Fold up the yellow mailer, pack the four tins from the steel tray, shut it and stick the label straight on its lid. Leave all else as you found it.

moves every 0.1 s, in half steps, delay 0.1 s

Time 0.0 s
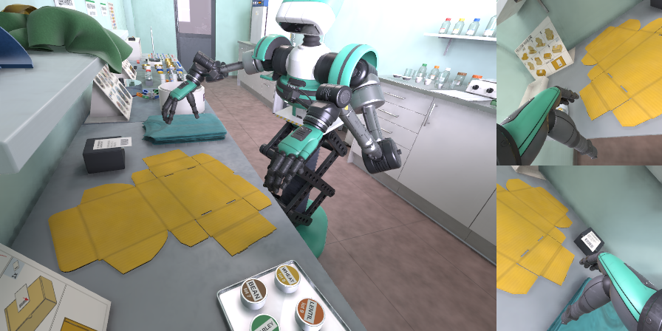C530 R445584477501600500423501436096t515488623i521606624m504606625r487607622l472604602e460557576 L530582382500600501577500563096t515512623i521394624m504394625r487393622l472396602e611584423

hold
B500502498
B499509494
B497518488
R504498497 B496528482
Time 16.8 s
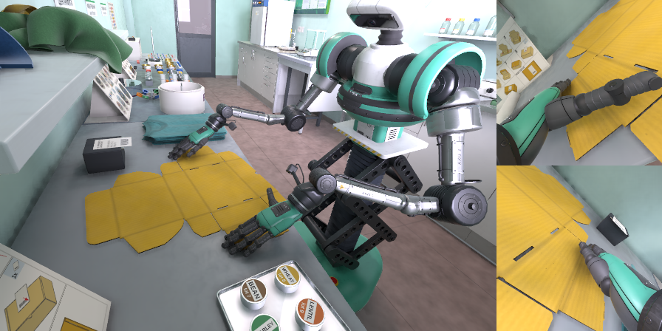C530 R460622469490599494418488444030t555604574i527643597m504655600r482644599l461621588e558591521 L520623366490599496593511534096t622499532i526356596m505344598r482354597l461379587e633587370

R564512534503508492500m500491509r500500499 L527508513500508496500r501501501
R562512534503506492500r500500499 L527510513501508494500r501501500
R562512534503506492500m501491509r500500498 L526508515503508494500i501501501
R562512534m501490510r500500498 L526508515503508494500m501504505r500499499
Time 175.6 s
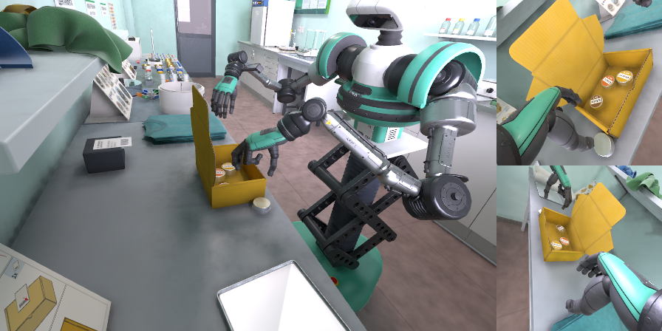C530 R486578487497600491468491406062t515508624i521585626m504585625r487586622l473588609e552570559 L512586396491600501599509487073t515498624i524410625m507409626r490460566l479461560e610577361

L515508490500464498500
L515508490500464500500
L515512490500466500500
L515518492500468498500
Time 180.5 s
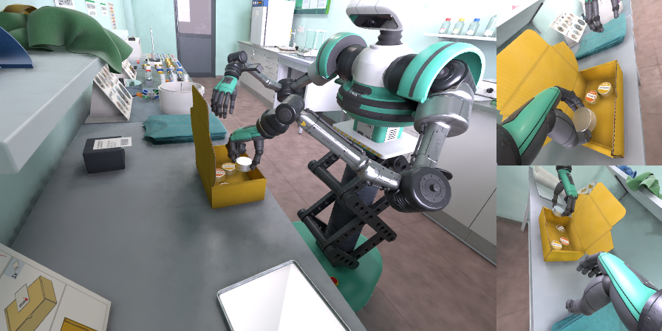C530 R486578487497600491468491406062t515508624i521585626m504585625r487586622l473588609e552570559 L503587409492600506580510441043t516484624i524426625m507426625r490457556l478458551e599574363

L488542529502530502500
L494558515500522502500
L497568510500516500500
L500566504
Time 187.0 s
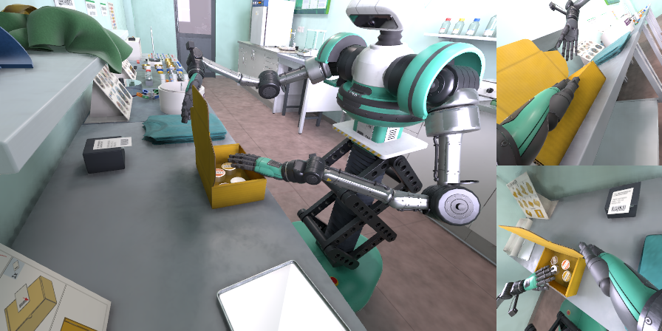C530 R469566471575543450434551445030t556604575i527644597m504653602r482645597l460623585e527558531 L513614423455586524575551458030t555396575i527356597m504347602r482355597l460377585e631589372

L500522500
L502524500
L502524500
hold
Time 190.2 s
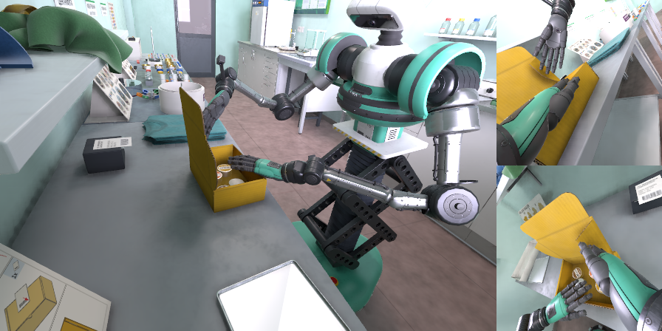C530 R491570437558536427420539455028t556604575i528641599m504652603r482645598l460623585e544581528 L513615422455587521576550457029t555396575i527358597m504347602r482355597l460377585e631589373

Ri499502498 Li500500501
Li500500501
Li500500501
Rm501501499
hold
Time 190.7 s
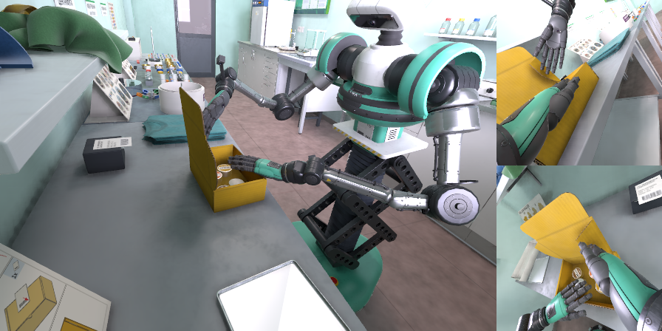C530 R491570437558536427420539455029t556604575i526644596m504652603r482645598l460623585e544581528 L513615422455587522575550457030t555396575i526356596m504347602r482355597l460377585e631589373

Li501501501
hold
Rm501502499
hold
Rm501502498
R502500502 L502512502
R518500516502498498500 L502486502
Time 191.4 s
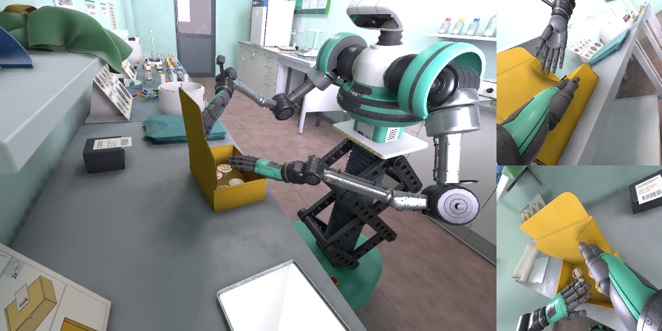C530 R491570437558536427420540455029t556604575i526644596m505653603r482645598l460623585e544581528 L513615422455587522575550457030t555396575i527356596m504347602r482355597l460377585e631589373

R530500534504494498500m501502497 L502464502i501501501
R533498546504492498500m500502497 L502458500506500501500
R526494553504490498500m499499500 L507464495506500499500
R511494562506488497500i501499501m499498502 L514466484507500495500i499499499
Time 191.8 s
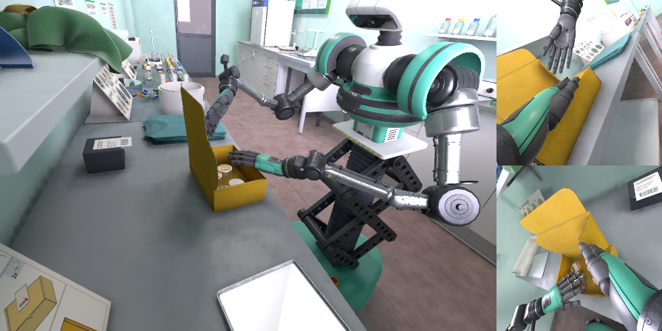C530 R495570443561537430421541454031t556604575i526644596m505655600r482645598l460623585e547582533 L513610423456587524576550458029t555396575i527357597m504347602r482355597l460377585e631588372

R494496564508488497500 L522462470511500489500
R478496562508488497500 L532460453516498482500
R471496553506488497500 L539460442519498474500
R480496532504492498500 L544460437522498470500
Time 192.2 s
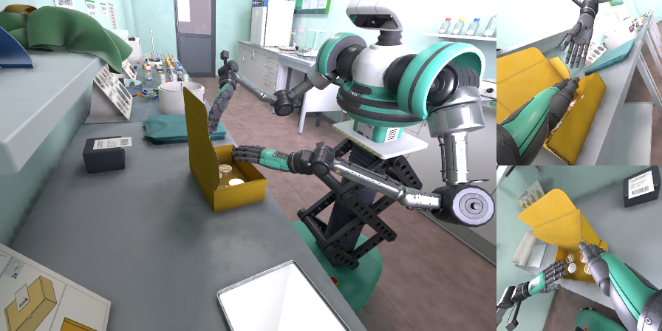C530 R495569455566540436426545450029t556604575i527643597m504653602r482645598l460623585e546578539 L518602417462588530580547462030t555396575i527356596m504347602r482355597l460377585e633584366

L546462435524498469500e528452455
R502502500502498502500 L546464433524496467500
R508506501501494508500 L544464433524496467500
R526516503499482526500 L540464436526496465500
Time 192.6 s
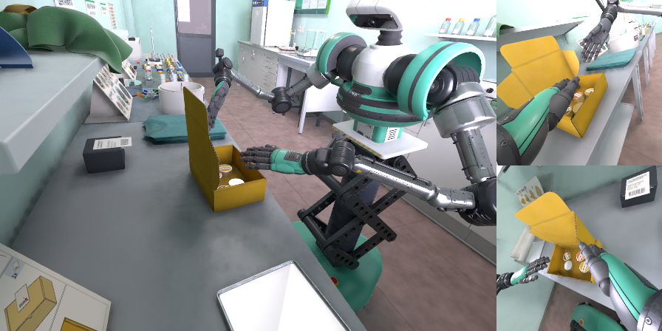C530 R493568460569541440428546449029t556604575i527643597m504653602r482645598l460623585e544576539 L528595405480588543589535471030t555396575i526356596m504347602r482355597l460377585e639574356

R543526507495474544500 L535464442527496463500
R553532508492470553500 L528464449525496463500
R553534508491472555500 L519464456522494464500
R548536504491474555500 L508464465520492464500
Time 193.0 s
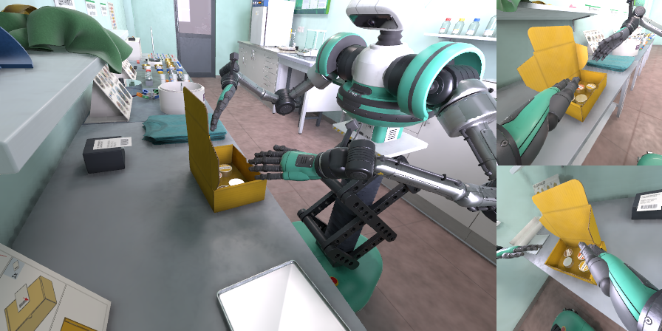C530 R500574461565557449427525436029t556604575i527643597m504653602r482645598l460623585e550579544 L536587393499581558596517478030t555396575i526356596m504347602r482355597l460377585e641566351

R538538499491478555500 L497464471520488464500
R527536491492482551500 L491466475519486462500
R517534480494486550500 L487468474518484464500
R511534463496488552500 L483468474518484466500
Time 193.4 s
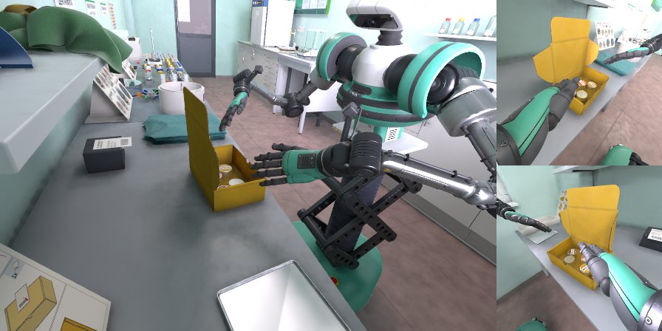C530 R507582461546576453435493425029t556604575i527643597m504653602r482645598l460623585e561584548 L536579387514570570599494486030t555396575i526356596m504347602r482355597l460377585e636562347

R508536449497488556500 L479470475518482466500
R507538438497488558500 L475472477516482466500
R508542432497490558500 L473474475516482466500
R507544428497492558500 L469474474514482467500
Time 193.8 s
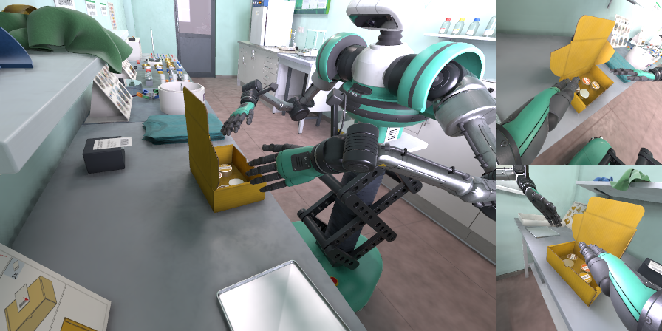C530 R508590452518587454449469420029t556604575i527643597m504653602r482645598l460623585e567587547 L533573383521556580596471496030t555396575i526356596m504347602r482355597l460377585e628560345

R506548432498492554500e534524470 L465476474514482471500
R505550444497494542500 L460480477511484477500
R505554462499496528500 L455486476508490483500
R502554480498498514500 L443494475
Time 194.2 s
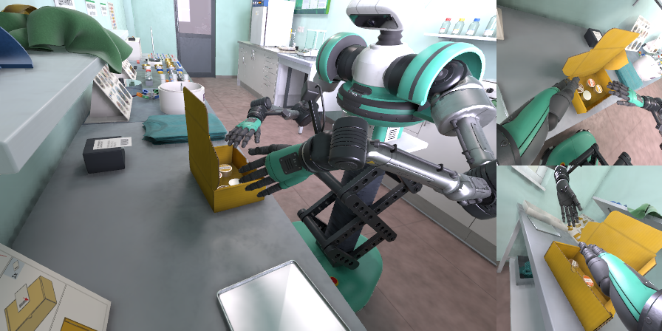C530 R508599438489587453468452418029t556604575i527643597m504653602r482645598l460623585e573592541 L526567377521544588587451503030t555396575i526356596m504347602r482355597l460377585e618559345

R501554494 L434500476500498498500
R500554500 L432506476
R500546502 L442508479
R500528502 L465504488
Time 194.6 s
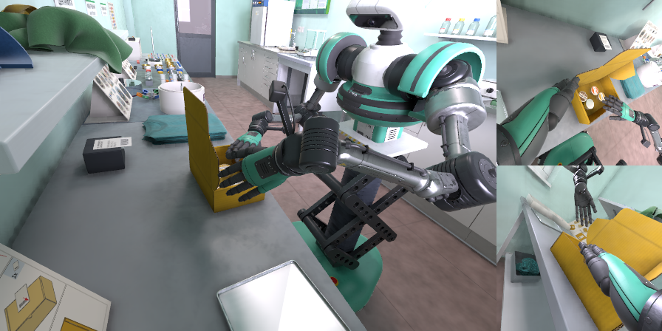C530 R508610436484586452472449418029t556604575i527643597m504653602r482645598l460623585e576593541 L513567372521541589585448504030t555396575i526356596m504347602r482355597l460377585e604558349

hold
L500500500
hold
hold
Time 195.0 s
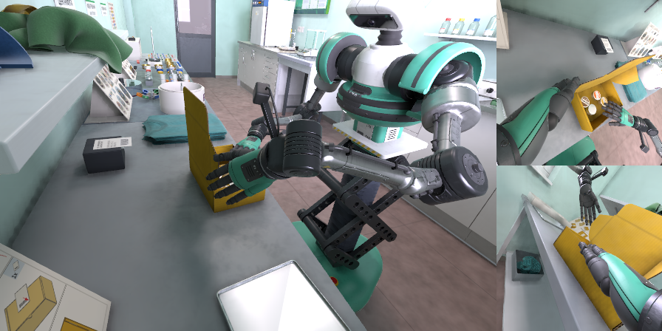C530 R508614436484586452472449418029t556604575i527643597m504653602r482645598l460623585e576593541 L508568371521542589585448505030t555396575i526356596m504347602r482355597l460377585e599557350

R500500500
R500508500
R502518500
R502524500
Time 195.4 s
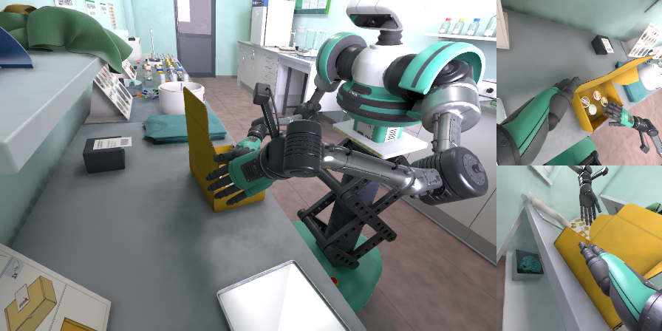C530 R508615436484586452472449419029t556604575i527643597m504653602r482645598l460623585e576593541 L508568371520542589585448505030t555396575i526356596m504347602r482355597l460377585e599557350

R502522500
R502522500
hold
hold
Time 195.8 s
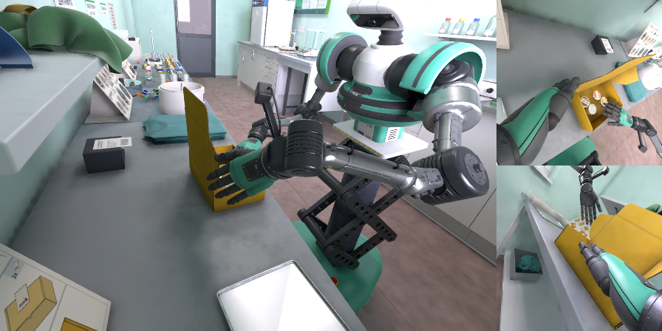C530 R508615436482586452473449419030t556604575i526644595m504653602r482645598l460623585e577593541 L509568371520542588585448505030t555396575i526356596m504347602r482355597l460377585e599557350

hold
Ri502498503 L496494500498504500500
L494490497496506500500
hold
L494498501
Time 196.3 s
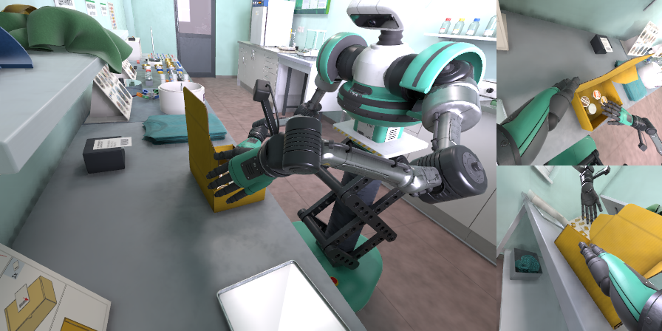C530 R508615436481586452472449419030t556604575i526645595m504653602r482645598l460623585e577593541 L509567371522543587586448503030t555396575i526356596m504347602r482355597l460377585e598556350

Ri502496504l501500501 L493502511
Ri502496505 L489504525
Ri503496504 L487506541
Rl500500499 L486506551
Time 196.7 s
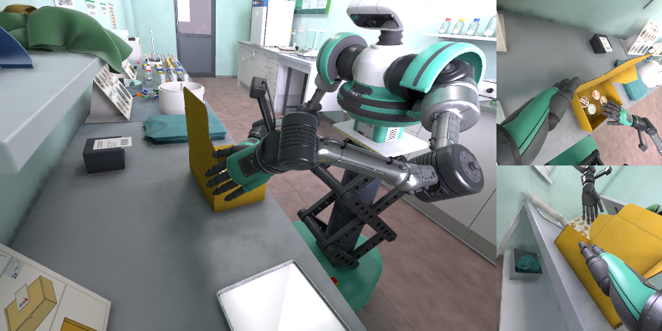C530 R508615436481586452472449419030t556604575i526644596m504653602r482645598l461623585e577593541 L507567373523543587586448503030t555396575i526356596m504347602r482355597l460377585e597556351

Ri503496504l499500500 L491504539
L501504522
Ri503497504 L524504517502496502500
L545504528503492504500t499499500
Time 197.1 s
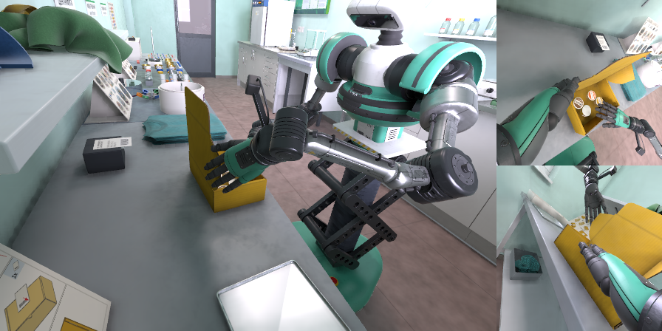C530 R508615436481586452472449419029t556604575i526643597m504653602r482645598l460623586e577593541 L506568381523543587586448503030t555396575i526356596m504347602r482355597l460377585e597558352

Ri503497503l500500499 L553502543505490507500
R502520498500498496500 L546504554505490507500t500499499
L531506562505490507500e558512491
Ri503498503 L516506568507490505500t502501500r501502502
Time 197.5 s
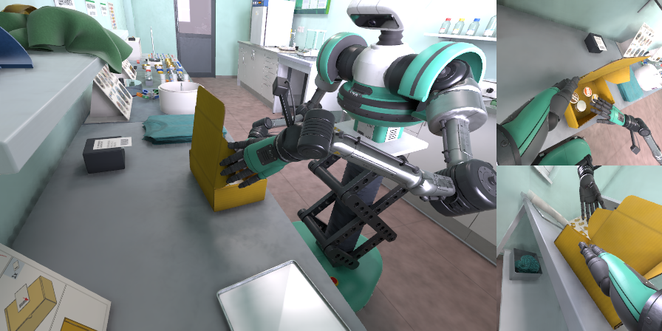C530 R508615436481586452472448419029t556604575i527642598m504653602r482645598l460622587e577593541 L515568388515542589587452508029t555396574i526356596m504346601r482353595l460377585e611563349

R502520500l500502497 L498506570507492505500t499500500r501502502
Ri503498503l500502496 L484504569507494505500t500500501i503503504
Ri503498503l500502496 L470504563505494507500i504505506m502503504
Ri504496504l500502495 L463504556505496507500m501501502
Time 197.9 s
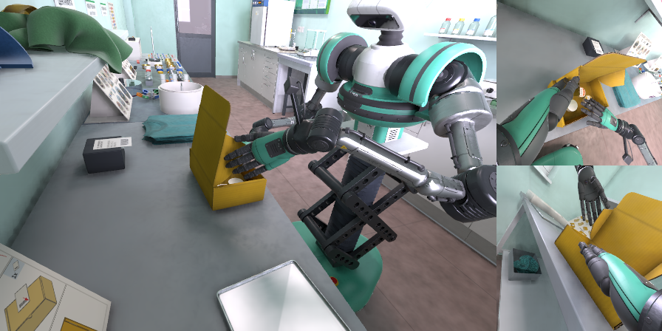C530 R508615436481585451472448419030t556604575i526645596m504653602r482645598l461621588e577593541 L516569400504540591588456516032t556396574i523351589m504346601r483355598l460377585e617565349

Ri506494507l499503494 L454504545505496505500t501500500i505507509m500500501
Ri506493507l499503494 L446504530505494505500t499500500i504505506m500500499
Ri507497502l499504493 L442506515503494504500t500500499i503504504m500499498
Ri508498501l500501498 L445506507503496504500t497499500m500500499
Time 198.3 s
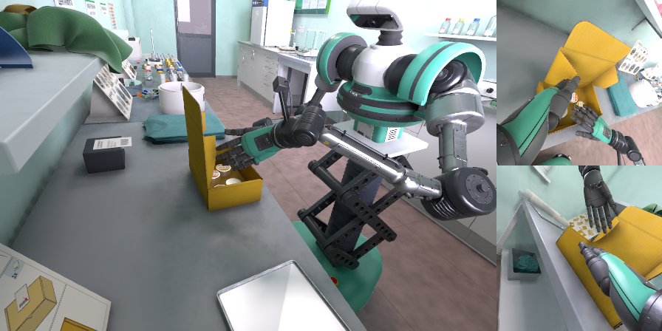C530 R507615436481585452471448420029t556604575i523643598m504653602r482645598l460624582e577593541 L508569410498537593589459519029t557397574i527358598m505347603r483355598l460377585e610569353

Ri509499500l500499501 L464504502t500499500i499498498
Ri509499500l500498503 Lt499500500i498497497m501497496
Ri510499499l500499503 Li498497497m501496494
Ri510499499l500499502 Lt494498500
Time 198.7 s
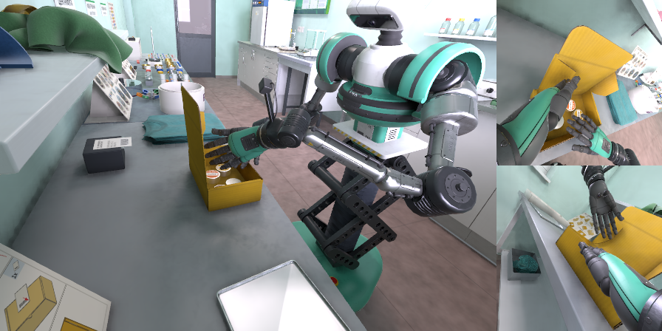C530 R507615436481585452471448420029t556604575i524642599m504653602r482645598l460625581e577593541 L500570411495536593589460520027t557397574i528358599m504350607r483355598l460377585e605570356

Ri511499498l500499502 Lt493497501m501495493
Lm501495493
Ri511499497l500499501 Lt503501500m501495492
Ri509502495l501499501 Lt504501500m501495492
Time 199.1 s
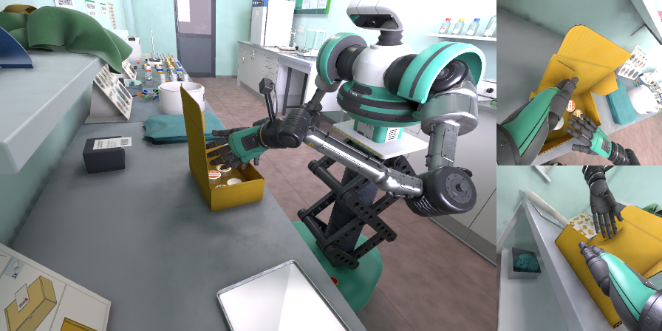C530 R507615436480586453471449419028t556604575i527640600m504653602r482645598l460624583e577593541 L501570411495536593589460520026t552395575i527357597m504349606r483355598l460377585e605570356

Ri508503495l501500501 Lt501500500m501495491
Rl500502498 Lt501500500m501495490
Ri504499501l500501500 Lm501495490
Rl500499501 Lm501495491
